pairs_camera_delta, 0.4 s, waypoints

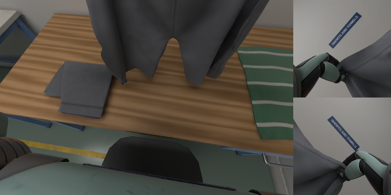R 200 -271 121, 10 -26 96, 9 -96 -26, 0, tips 12 38 102, 14 51 105, 4 50 105. L -98 -308 146, 11 -25 96, -9 96 26, 0, tips 13 -37 102, 15 -50 105, 4 -48 104. Base. Head 8 55. Camera 1302, -2 -42 -91

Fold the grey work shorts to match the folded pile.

R: position x=+0 y=+0 z=+0 rotation rx=+0.1 ry=+0.0 rz=+0.0 grip=-1 thumb thumb_x=+4 thumb_y=+23 thumb_z=-12 index index_x=+3 index_y=-20 index_z=-9 middle middle_x=+1 middle_y=-10 middle_z=-5 | L: position x=+0 y=+0 z=+0 thumb thumb_x=+3 thumb_y=-23 thumb_z=-13 index index_x=+2 index_y=+19 index_z=-10 middle middle_x=+0 middle_y=+8 middle_z=-4 | base forward=+0 left=+0 turn_left=+0.0
